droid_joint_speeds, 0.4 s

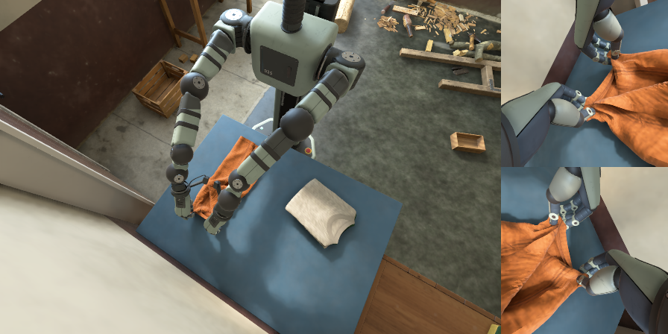R joints 94 -2 52 33 37 -21 -59, 693 -51 865, -8 -3 -100, 91 42 -8, 0, tips 12 41 101, 19 50 106, 4 50 105, -11 44 102. L joints 106 -4 24 50 16 -23 -25, 685 64 872, -9 4 -100, -94 32 10, 0, tips 16 -39 102, 19 -51 106, 5 -45 104, -10 -42 102. Torso joints 709. Base. Camera 714 271 1748, -30 -23 -93, -52 86 -5

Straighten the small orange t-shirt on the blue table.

[-0.26, -0.37, -0.55, -0.73, -0.19, -0.47, 0.30, 1.00, 0.000, 0.000, 0.000, 0.000, 0.000, 0.000, 0.000, 0.000, 0.000, 0.000, 0.000, 0.000, -0.26, -0.04, -0.07, -0.41, -0.09, -0.20, -0.07, 1.00, 0.000, 0.000, 0.000, 0.000, 0.000, 0.000, 0.000, 0.000, 0.000, 0.000, 0.000, 0.000, 0.000, 0.000, 0.000, 0.000]
